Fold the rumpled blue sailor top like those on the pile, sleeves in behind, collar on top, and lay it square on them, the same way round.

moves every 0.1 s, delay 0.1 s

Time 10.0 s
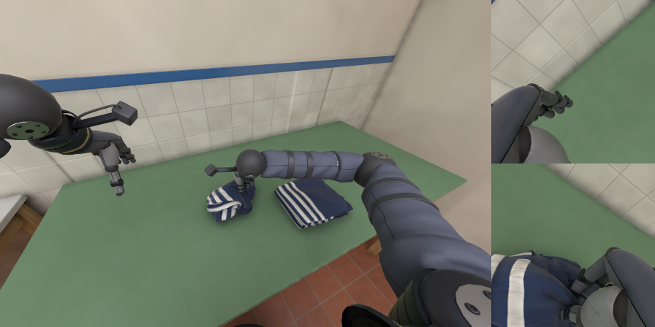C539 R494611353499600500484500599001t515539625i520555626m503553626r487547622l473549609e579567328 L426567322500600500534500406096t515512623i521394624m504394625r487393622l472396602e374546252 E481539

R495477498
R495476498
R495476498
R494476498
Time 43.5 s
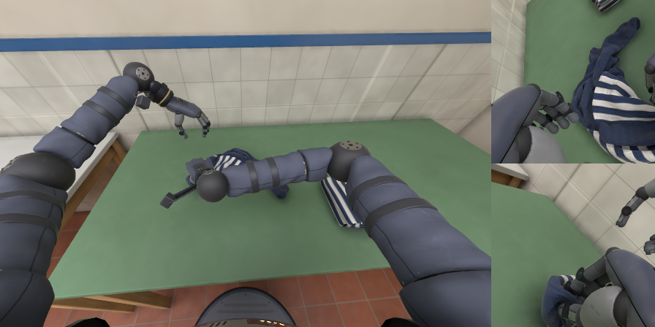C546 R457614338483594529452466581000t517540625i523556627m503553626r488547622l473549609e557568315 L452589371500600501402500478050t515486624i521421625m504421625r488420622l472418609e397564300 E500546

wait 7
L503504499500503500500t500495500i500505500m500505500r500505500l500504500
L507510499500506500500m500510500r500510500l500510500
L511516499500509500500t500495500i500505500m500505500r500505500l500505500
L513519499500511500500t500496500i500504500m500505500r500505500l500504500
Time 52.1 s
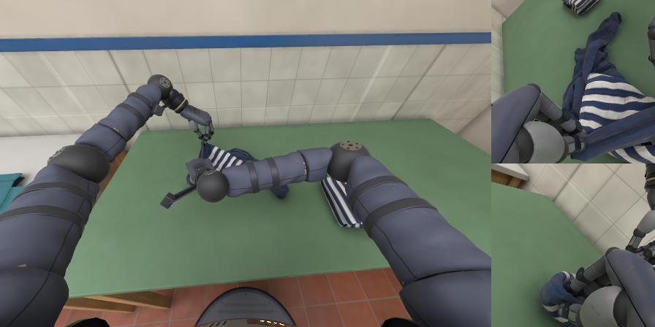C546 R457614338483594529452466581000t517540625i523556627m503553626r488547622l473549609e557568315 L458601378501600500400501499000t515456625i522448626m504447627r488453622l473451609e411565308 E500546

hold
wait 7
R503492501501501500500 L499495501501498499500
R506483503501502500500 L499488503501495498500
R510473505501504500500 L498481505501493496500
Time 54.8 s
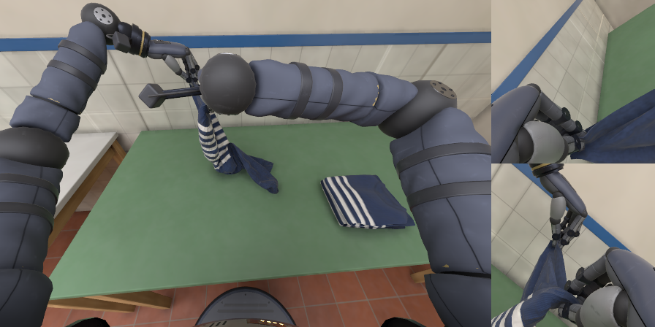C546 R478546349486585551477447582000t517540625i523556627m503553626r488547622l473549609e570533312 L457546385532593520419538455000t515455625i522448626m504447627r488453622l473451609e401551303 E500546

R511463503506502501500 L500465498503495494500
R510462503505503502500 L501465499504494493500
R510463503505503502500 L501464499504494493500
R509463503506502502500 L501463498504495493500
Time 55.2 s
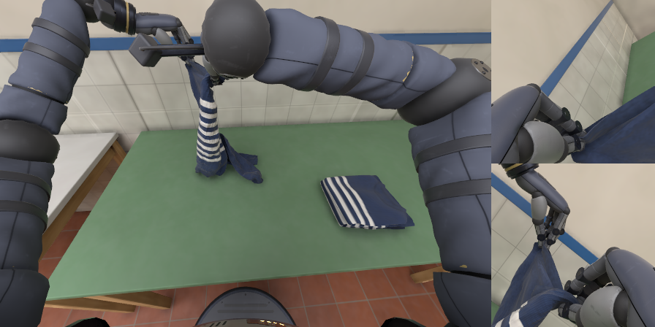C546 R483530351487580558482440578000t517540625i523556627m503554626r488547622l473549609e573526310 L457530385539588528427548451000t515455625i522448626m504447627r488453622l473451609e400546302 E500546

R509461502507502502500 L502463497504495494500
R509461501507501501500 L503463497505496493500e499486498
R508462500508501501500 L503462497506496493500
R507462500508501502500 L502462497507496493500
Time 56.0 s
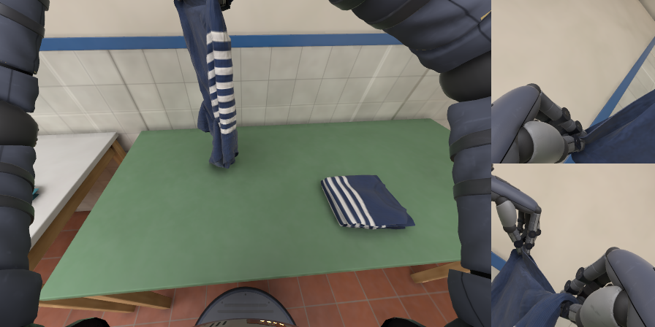C546 R489498353486566573487425565000t517540625i523556627m503554626r488547622l473549609e575515304 L460498383551573546444568453000t515455625i522448626m504447627r488453622l473451609e401537301 E500546

R508462501508500502500 L503463497506496492500
R507462501508500502500 L503462497506496493500
R507464501507501502500 L503463497506496493500
R506470500506501501500 L503471497505497494500
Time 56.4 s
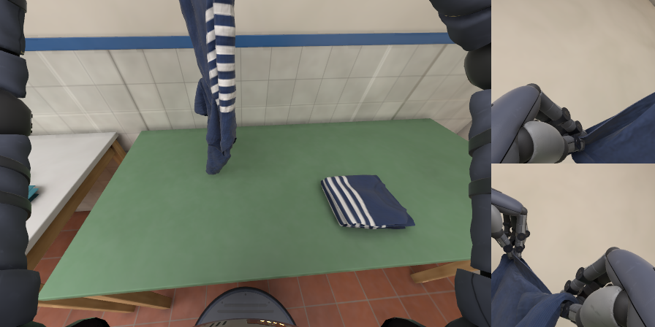C546 R493479354485556581490417555000t517540625i523556627m503554626r488547622l473549609e576509300 L461479382556561556456579457000t515455625i522449626m504447627r488453622l473451609e404530301 E500546

R504478500505500501500 L502479498504498496500
R502488500 L500489499
hold
L500500500
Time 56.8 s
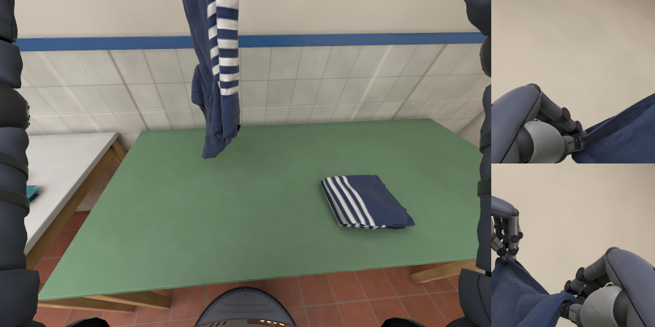C546 R494473354484553584490415552000t517540625i523556627m503554626r488547622l473549609e576507299 L462473382557557559459582459000t515455625i522449626m504447627r488453622l473451609e405528301 E500546

hold
hold
E503489
E511465
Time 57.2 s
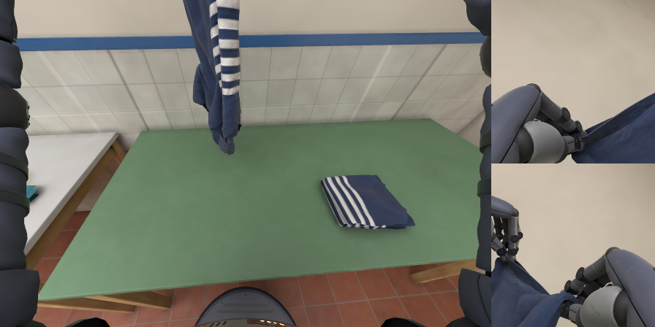C545 R494473354484552584491415552000t517540625i523556627m503554626r488547622l473549609e576507299 L462473382557557558459582460000t515455625i522449626m504447627r488453622l473451609e406529301 E500545

E520437
E525421
E524427
E516452
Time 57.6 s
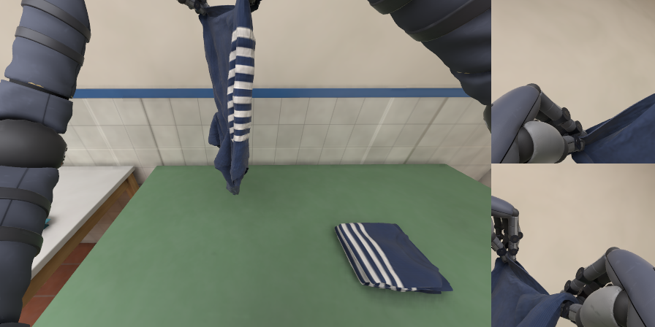C529 R506480352492553585495415552000t517540625i523556627m503554626r488547622l473549609e582514289 L477480383562557553456582464000t515455625i522449626m504447627r488453622l473451609e413535308 E505529

hold
hold
hold
hold
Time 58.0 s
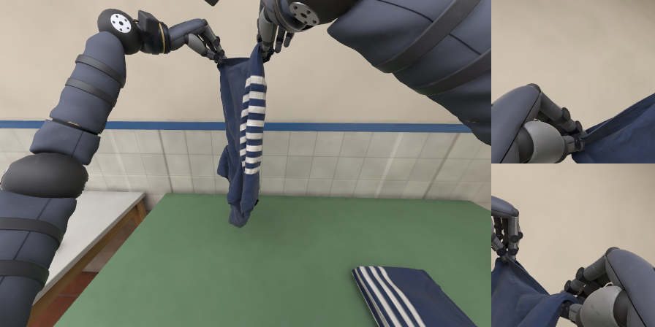C524 R509482351494553585497415552000t517540625i523556627m503554626r488547622l473549609e584516287 L481482383564557551455582465000t515455625i522449626m504447627r488453622l473451609e415537310 E507524

hold
hold
hold
hold
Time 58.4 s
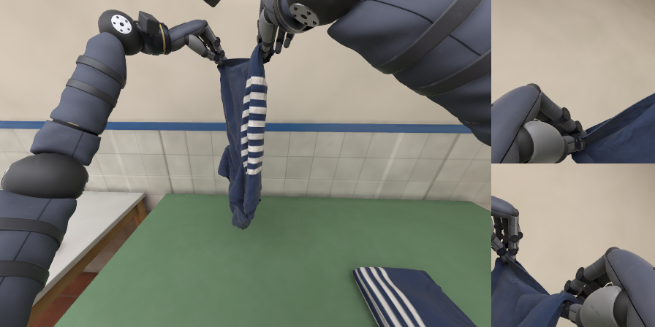C524 R509482351494553585497415552000t517540625i523556627m503554626r488547622l473549609e584516287 L481482383564557551455582465000t515455625i522449626m504447627r488453622l473451609e415537310 E507524

hold
hold
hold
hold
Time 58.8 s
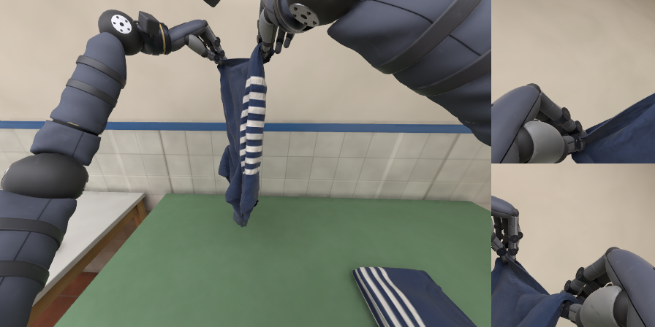C524 R509482351494553585497415552000t517540625i523556627m503554626r488547622l473549609e584516287 L481482383564557551455582465000t515455625i522449626m504447627r488453622l473451609e415537310 E507524

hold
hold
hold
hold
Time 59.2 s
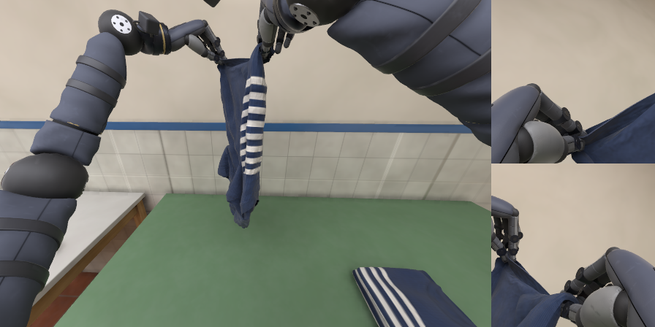C524 R509482351494553585497415552000t517540625i523556627m503554626r488547622l473549609e584516287 L481482383564557551455582465000t515455625i522449626m504447627r488453622l473451609e415537310 E507524

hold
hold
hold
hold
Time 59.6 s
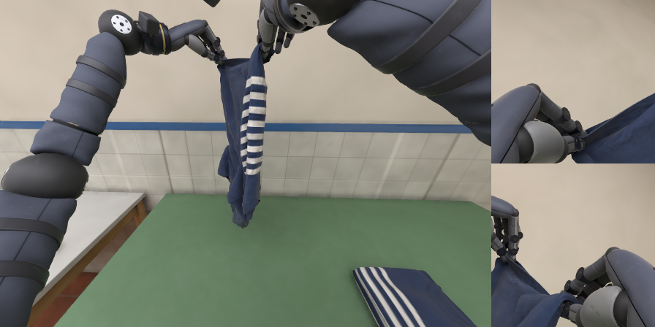C524 R509482351494553585497415552000t517540625i523556627m503554626r488547622l473549609e584516287 L481482383564557551455582465000t515455625i522449626m504447627r488453622l473451609e415537310 E507524

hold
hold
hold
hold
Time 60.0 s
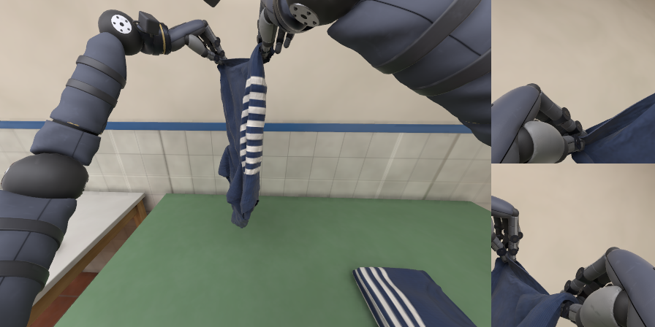C524 R509482351494553585497415552000t517540625i523556627m503554626r488547622l473549609e584516287 L481482383564557551455582465000t515455625i522449626m504447627r488453622l473451609e415537310 E507524

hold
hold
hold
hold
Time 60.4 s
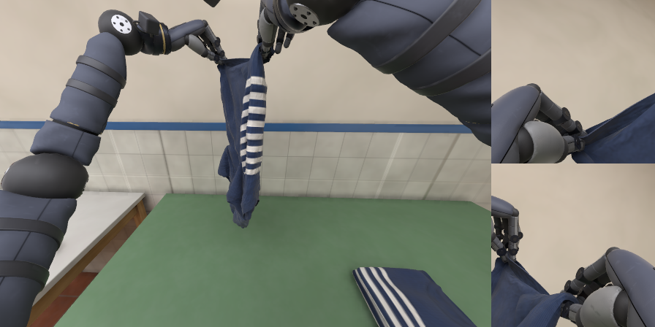C524 R509482351494553585497415552000t517540625i523556627m503554626r488547622l473549609e584516287 L481482383564557551455582465000t515455625i522449626m504447627r488453622l473451609e415537310 E507524

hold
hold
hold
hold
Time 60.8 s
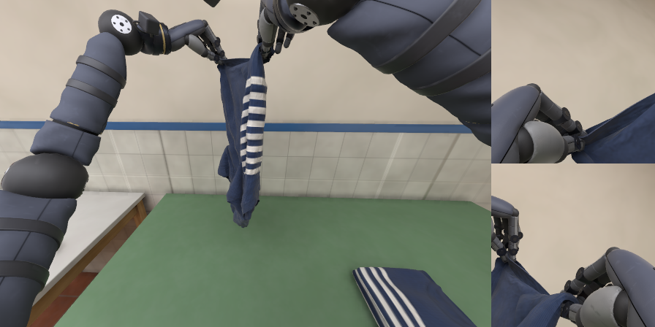C524 R509482351494553585497415552000t517540625i523556627m503554626r488547622l473549609e584516287 L481482383564557551455582465000t515455625i522449626m504447627r488453622l473451609e415537310 E507524

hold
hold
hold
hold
R497500499 L498500500
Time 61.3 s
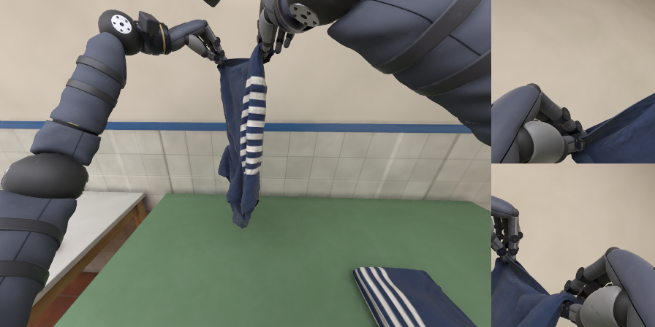C524 R509482351494553585497415552000t517540625i523556627m503554626r488547622l473549609e584516287 L481482383564557551455582465000t515455625i522449626m504447627r488453622l473451609e415537310 E507524

R492500498499498500500 L494500500
R484500497499496499500 L488500501e493499497
R478500496499494499500 L484501501499501500500
R472501496499492500500 L480501501
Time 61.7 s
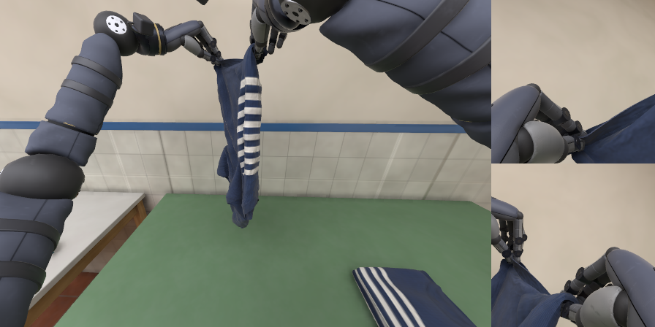C524 R503482350490554584493416553000t517540625i523556627m503554626r488547622l473549609e581515287 L477482383564558550454582465000t515455625i522449626m504447627r488453622l473451609e413537309 E507524

R469502496499491500500 L478501501499501501500
R468502496498491500500 L477501502
R468502496498491499500e483502507 L477501502499501501500
R468501495499490499500e483503507 L477502501
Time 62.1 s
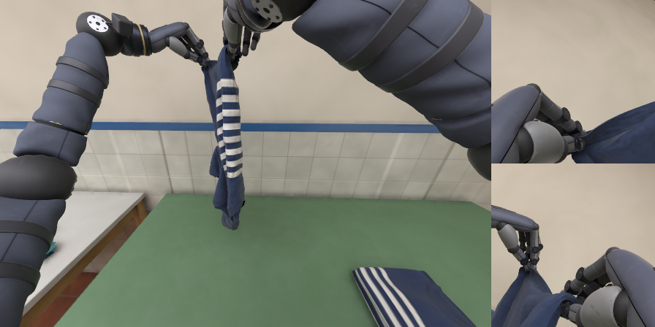C524 R489483348480556580485417554000t517540625i523556627m503554626r488547622l473549609e574515290 L467483384564559549453581464000t515455625i522449626m504447627r488453622l473451609e411537308 E507524

R468502495499490500500e483502505 L477502501499501501500
R468501495499491500500e482501504 L477502502499501501500
R468501496498491500500 L478501501500501501500
R469503496498491500500 L479502501500501501500
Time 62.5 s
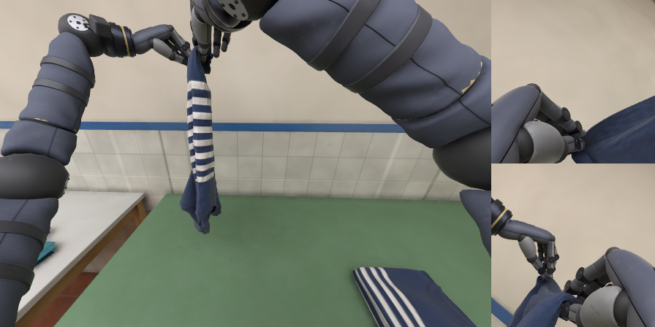C524 R474484346469558575477419554000t517540625i523556627m503554626r488547622l473549609e566516292 L457484385564560547451580464000t515455625i522449626m504447627r488453622l473451609e409536306 E507524

R469505497498491499500 L479504502499501501500
R470508499498491499500 L481507503498502502500
R470510500498491499500e484501502 L483510503498502502500
R470512501497491498500e487494496 L485512503499502503500
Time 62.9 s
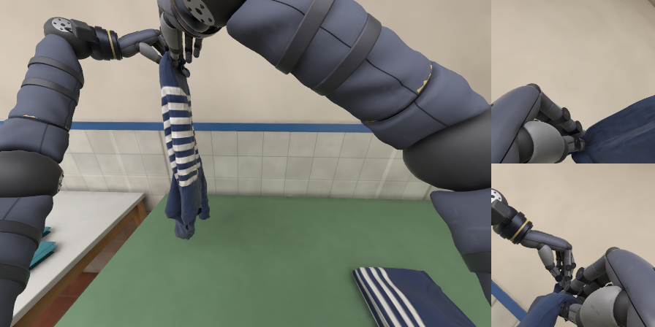C524 R460488345460561568469421553000t517540625i523556627m503554626r488547622l473549609e558517293 L448487386564563544449578464000t515455625i522449626m504447627r488453622l473451609e409534306 E507524

R471513502497492498500e488490493 L484514504499501503500
R471513501497492498500e487489492 L484513503498501503500
R471513501497492498500e485490492 L484514503498502503500
R471514501497492498500e482492492 L485514503498502503500
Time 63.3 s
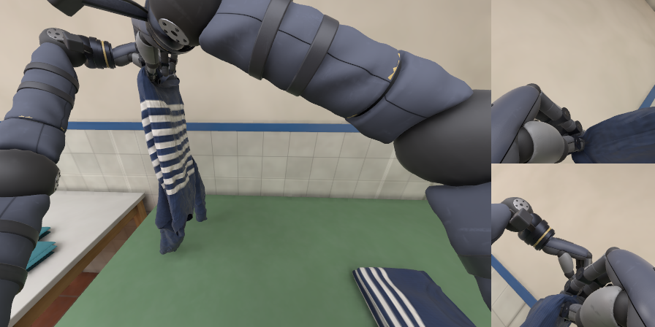C524 R447494346455566560459425552000t517540625i523556627m503553626r488547622l473549609e552512290 L441494387562567541444575463000t515455625i522449626m504447627r488453622l473451609e408533305 E507524

R472514502497492498500e481494493 L486514504498502502500
R474512502497492498500e481496494 L487512504499501502500
R478509501497493498500e482498495 L488510503499501502500
R485507500498496499500e487499497 L491507501499501502500
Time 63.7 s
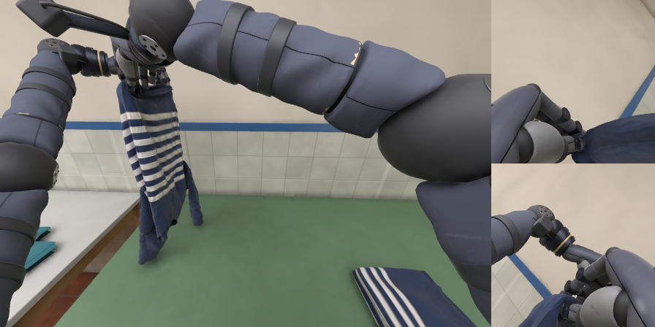C524 R435500346451570551451429550000t517540625i523556627m503553626r488547622l473549609e544510287 L435500389561569538441572463000t515455625i522449626m504447627r488453622l473451609e411529304 E507524

R492504500499498500500e492499498 L496503500
R497501499e496499499 L499502500
R500500499500499500500e499500500
L500500500
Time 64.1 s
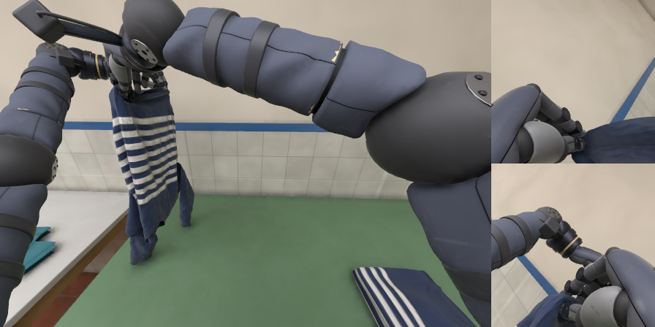C524 R433501346450571550450429550000t517540625i523556627m503553626r488547622l473549609e542510286 L433501389561570538440571463000t515455625i522449626m504447627r488453622l473451609e411528304 E507524

hold
hold
hold
hold
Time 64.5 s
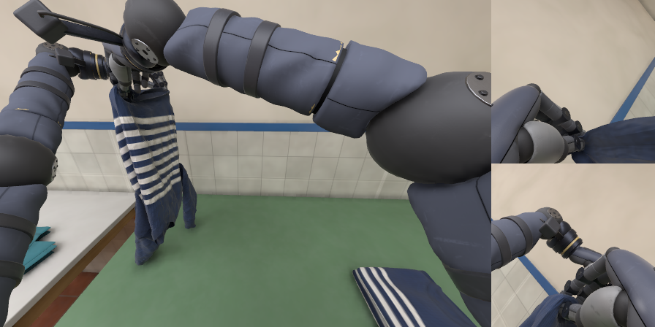C524 R433501346450571550450429550000t517540625i523556627m503553626r488547622l473549609e542510286 L433501389561570537440571463000t515455625i522449626m504447627r488453622l473451609e411528304 E507524

hold
hold
R501499499
hold
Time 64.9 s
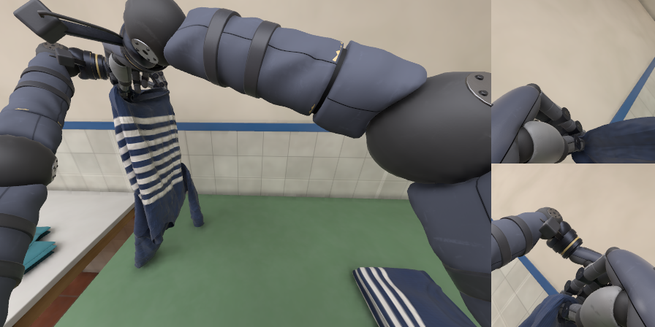C524 R433501347450571550450429550000t517540625i523556627m503553626r488547622l473549609e542510286 L433501389561570537440571463000t515455625i522449626m504447627r488453622l473451609e411528304 E507524

hold
R500499499
hold
R501500499 L501500500
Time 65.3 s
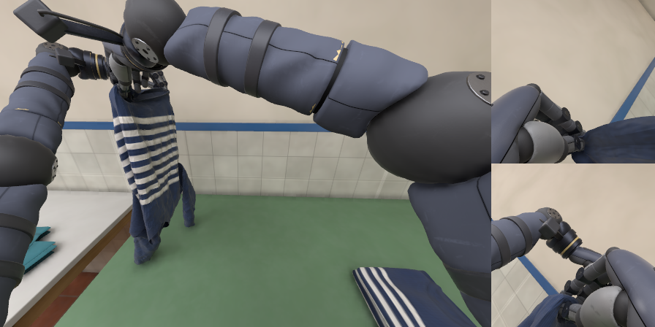C524 R433501346450571550450429550000t517540625i523556627m503553626r488547622l473549609e542510286 L433501389561570537440571463000t515455625i522449626m504447627r488453622l473451609e411528304 E507524

R505505499499501499500e506495497 L506505500499500501500
R511511498498502499500e513493497 L512511499
R518518497497503498500 L519519498499501502500
R524525496496504497500 L524525497499501502500
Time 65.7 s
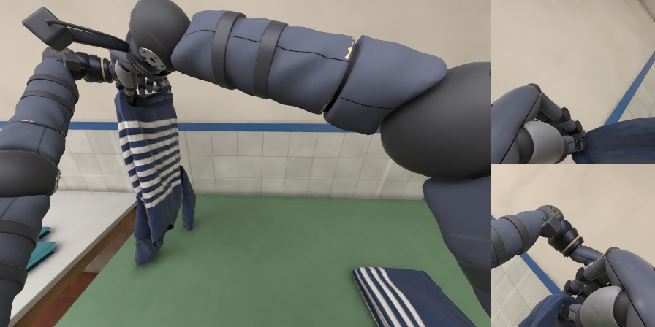C524 R437506346453573549450432553000t517540625i523556627m503553626r488547622l473549609e547508286 L438506388559572536439569462000t515455625i522449626m504447627r488453622l473451609e407538306 E507524

R527528496496504497500 L528528496499501502500
R528527495495504497500 L528529495498501503500
R527527495495504497500 L528528496498501503500e492524499
R526527496495505497500 L528528496499501502500e493521500
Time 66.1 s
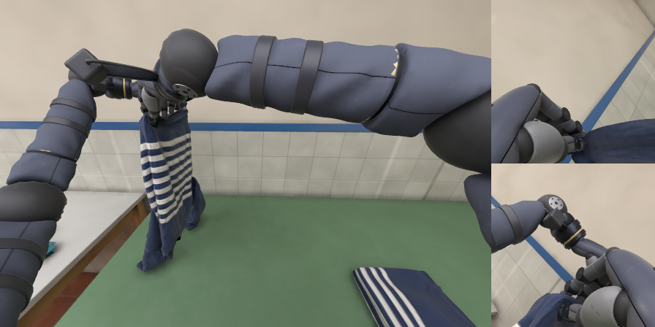C524 R449518344459578547451437560000t517540625i523556627m503553626r488547622l473549609e559508286 L450518387556575534435566461000t515455625i522449626m504447627r488453622l473451609e401552306 E507524

R526528496495505496500 L528528496499502502500e495520499
R526528496495504496500 L527528496498502502500e498519500
R526528496496504497500 L527528496498501503500e500518501
R526527496496504497500 L528528497499501503500e500517500
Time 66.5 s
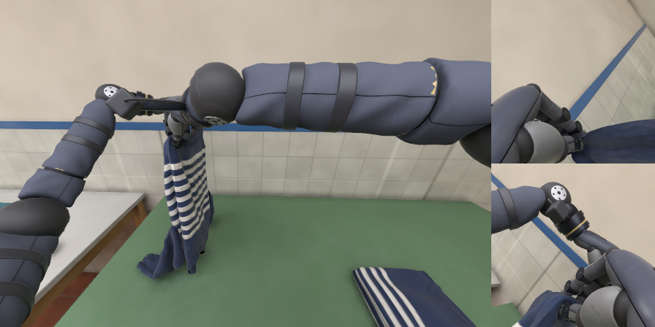C524 R461531343466583545452444567000t517540625i523556627m503553626r488547622l473549609e568509286 L462531385554578531432562461000t515455625i522449626m504447627r488453622l473451609e400560307 E507524

R526527496495505497500 L528527497499501503500
R526528496495505497500 L527528496499501502500
R526528495495504496500 L527528496499501502500
R526528496495504496500 L527528496498501503500
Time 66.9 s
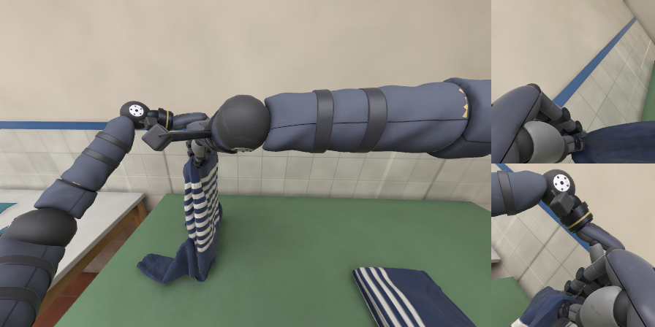C524 R472543341473587541455451574000t517540625i523556627m503553626r488547622l473549609e576511285 L474544384552581529429559461000t515455625i522449626m504447627r488453622l473451609e401566307 E507524

R526527496496504497500 L527528496498501503500
R526527496496504497500 L527528497499501502500
R526528496495505497500e515503496 L528528497499501503500
R526528496495505497500 L528528496498501503500
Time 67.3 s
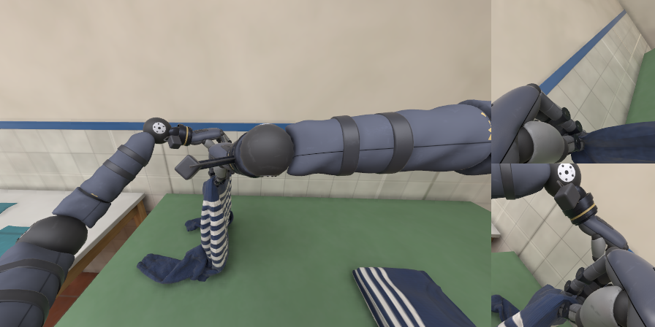C524 R484556339479590537458457580000t517540625i523556627m503553625r488547622l473549609e584513285 L486556382549583526426555461000t515455625i522448626m504447627r488453622l473451609e404571308 E507524

R526527496496504497500 L526528496498501502500e506508502
R525527496495504497500 L526527496499501502500
R524527497495505498500 L525527497500501502500
R524527497496505498500 L525527497500501502500
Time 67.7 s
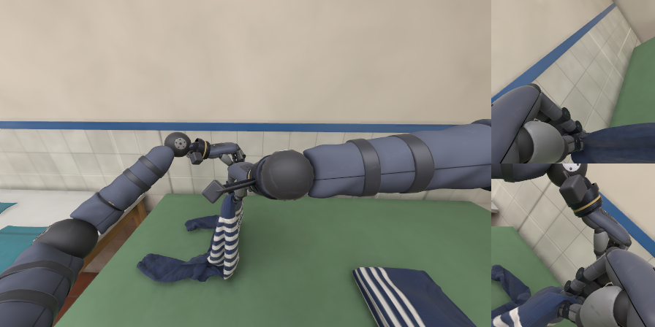C524 R495568338485593532462464586000t517540625i523556627m503553625r488547622l473549609e590517284 L497568381546586524424552461000t515455625i522448626m504447627r488453622l473451609e408575310 E507524

R524526497496504498500 L524526496499501501500
R524526496495504499500 L524526496499501501500
R524526496495504499500 L524526496500502501500
R524526497496505498500 L524526497500502502500
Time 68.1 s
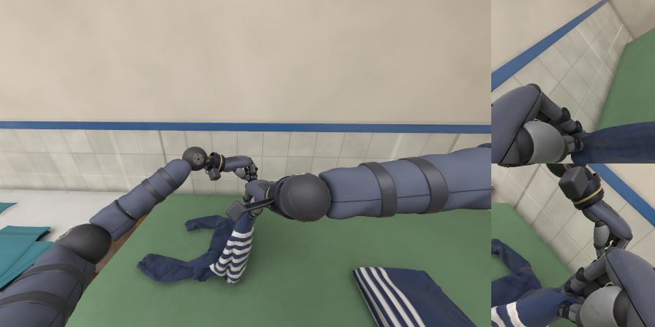C524 R506580336488596527467471590000t517540625i523556627m503553625r488547622l473549609e597522284 L508580379545587522422550462000t514455625i522448626m504447627r488453622l473451609e413580311 E507524

R523526497496505498500 L524527497499501502500
R523526496496504499500e512510497 L524526497499501501500
R524526496496504499500e513509496 L524527496499501501500
R525526497495504499500 L524526496500501501500
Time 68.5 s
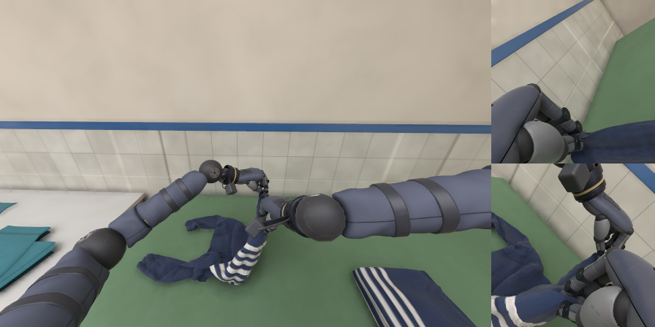C524 R517591335492597522473476593000t517540625i523556627m503553625r488547622l473549609e603527283 L518592377543588519420548463000t514455625i522449626m504447627r488453622l473451609e419585313 E507524

R524526497495505499500 L524526496500501502500
R524527497496505499500 L524526497500501502500
R524526497496504498500 L524526497500502501500e517507502
R524526496495504498500 L524527496499502501500
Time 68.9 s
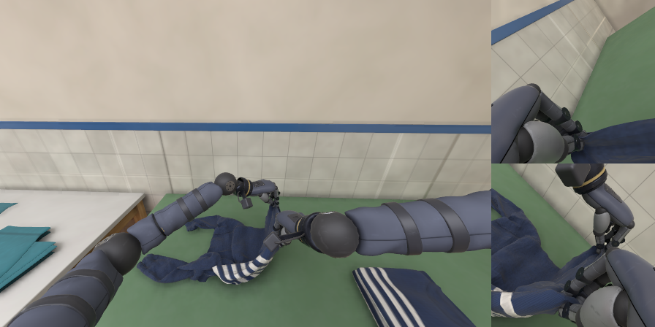C524 R528603334495599516479483596000t517540625i523556627m503553625r488547622l473549609e609533281 L529604376542589518418546465000t514455625i522449626m504447627r488453622l473451609e427589313 E507524

R523526496496505499500 L524526496
R523526496496505499500 L524526497500501501500
R524526497496504499500 L524526497500501502500
R524526497496504499500 L524526496500501502500
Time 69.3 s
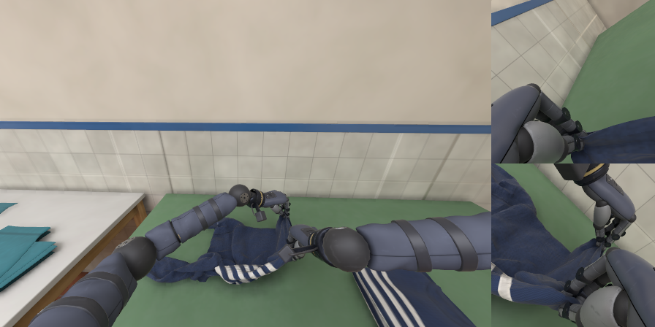C524 R538615332497599510485489598000t517540625i523556627m503553626r488547622l473549609e615540279 L539616375540590516417543466000t514455625i522449626m504447627r488453622l473451609e436593314 E507524

R524525497496504499500e509509493 L524524496500501501500
R523521497496504499500e509508492 L523522497500501501500
R521517497497504499500e511513491 L521519497500501501500
R521514497497503499500e511514490 L520516497500501500500
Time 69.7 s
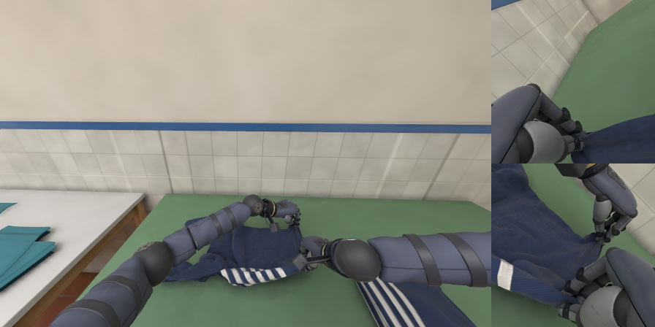C524 R548624331499600505491495600000t517540625i523556627m503553626r488547622l473549609e620545275 L549625373539591515415542467000t514455625i522449626m504447627r488453622l473451609e446596313 E507524

R521511497498503500500e514514486 L520513498500501500500
R520510497498503500500e513516486 L519512498500501500500
R520510498498502500500e513513485 L519511498500501500500
R519509498498502500500 L518511498500501500500
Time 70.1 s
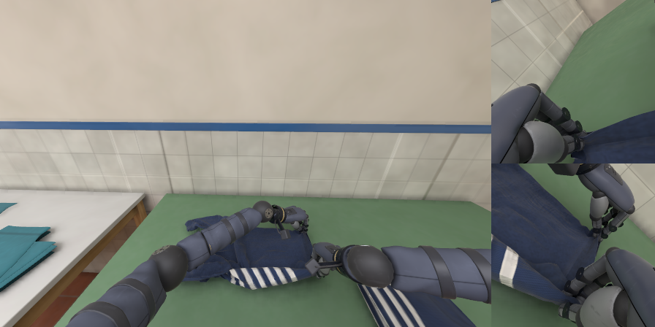C524 R557629330500600502495498600000t517540625i523555627m503553626r488547622l473549609e625551269 L558631372539591514415542468000t514455625i522449626m504447627r488453622l473451609e455598312 E507524

R516508498498502500500 L515509498500501500500
R512506498 L511507498e511498499
R506503498499501500500 L506503499e505497501
Le501498501
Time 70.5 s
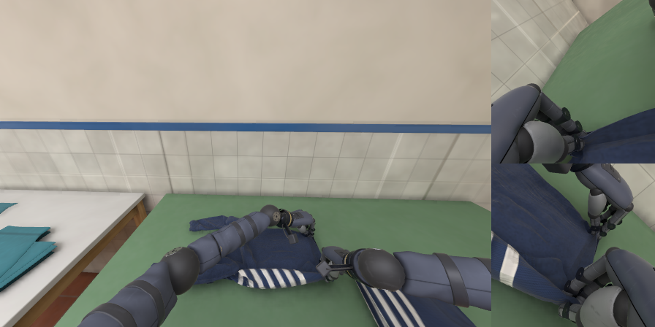C524 R562632329499600500497500600000t517540625i523555627m503553626r488547622l473549609e628552265 L563634371539591514414541469000t514455625i522449626m504447627r488453622l473451609e461597311 E507524

hold
hold
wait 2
E500502
E500519
